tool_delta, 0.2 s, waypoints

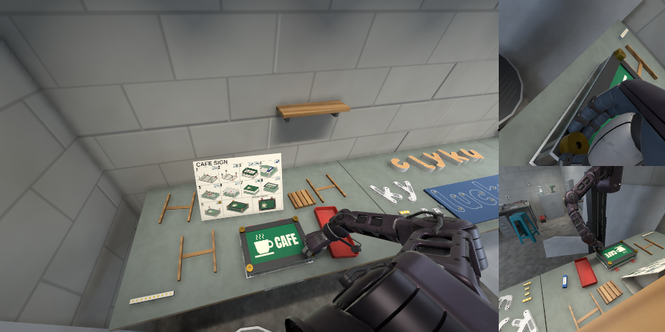R 243 713 278, -1 100 0, -96 -1 -28, 19, tips 14 23 104, 20 54 105, 5 55 105, -8 33 54, -18 33 49. Base. Head -28 42. Camera 1607, 0 67 74, 100 0 0

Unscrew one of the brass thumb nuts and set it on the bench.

R499501500501501443485t499513496i500496498m500495498r500500497l501500498 B500500500
